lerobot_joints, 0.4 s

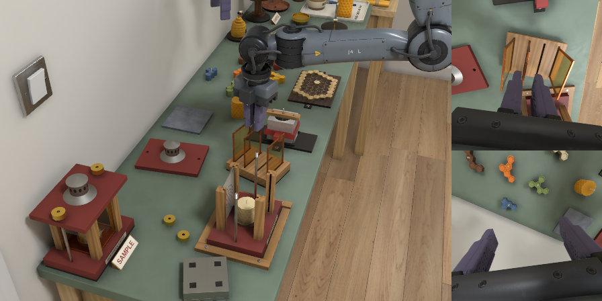R joints -35 -1 9 135 24 -102 -32, 218 -326 264, 0 0 -100, 0 100 0, 94. L joints -19 12 -30 109 -2 -87 71, 261 108 144, 0 0 -100, -60 80 0, 18. Torso joints 787. Base. Camera 639 1112 869, -23 -76 -60, -96 29 0
{"right_j1.pos": -34.8, "right_j2.pos": -0.8, "right_j3.pos": 9.4, "right_j4.pos": 135.4, "right_j5.pos": 23.8, "right_j6.pos": -101.8, "right_j7.pos": -31.6, "right_grip.pos": 100, "left_j1.pos": -18.7, "left_j2.pos": 11.9, "left_j3.pos": -30.2, "left_j4.pos": 108.9, "left_j5.pos": -1.7, "left_j6.pos": -86.8, "left_j7.pos": 70.9, "left_grip.pos": 19, "t1.pos": 786.9, "forward.pos": 0.0, "left.pos": 0.0, "turn_left.pos": 0.0}

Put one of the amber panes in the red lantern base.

{"right_j1.pos": -34.8, "right_j2.pos": -0.8, "right_j3.pos": 9.5, "right_j4.pos": 135.4, "right_j5.pos": 23.8, "right_j6.pos": -101.8, "right_j7.pos": -31.6, "right_grip.pos": 100, "left_j1.pos": -18.7, "left_j2.pos": 11.8, "left_j3.pos": -30.4, "left_j4.pos": 107.9, "left_j5.pos": -1.7, "left_j6.pos": -85.9, "left_j7.pos": 70.8, "left_grip.pos": 19, "t1.pos": 786.8, "forward.pos": 0.0, "left.pos": 0.0, "turn_left.pos": 0.0}
